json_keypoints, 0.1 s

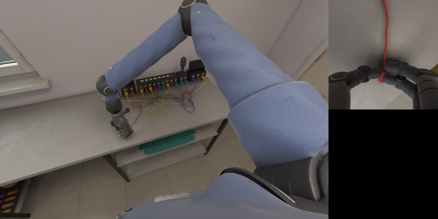R 604 85 10, -5 6 -100, -80 -60 0, 3, tips 0 -14 158, 15 11 160, -15 11 160. Base. Head -19 49. Camera 132 -28 708, 62 -21 -76, -32 -95 0
{"arm": {"points": [609.5, 77.5, 129.5, 612.8, 91.7, 9.8, 594.3, 78.0, 9.9], "thumb": [0.0, -14.1, 158.2], "index": [15.2, 11.3, 159.6], "middle": [-15.2, 11.5, 160.3]}, "base": [0.0, 0.0, 0.000], "head": [-0.325, 0.851]}

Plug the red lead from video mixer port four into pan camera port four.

{"arm": {"points": [609.3, 77.2, 135.0, 611.4, 90.6, 15.4, 595.4, 78.7, 15.4], "thumb": [0.0, -10.6, 156.7], "index": [15.2, 8.2, 158.5], "middle": [-15.2, 7.0, 158.4]}}
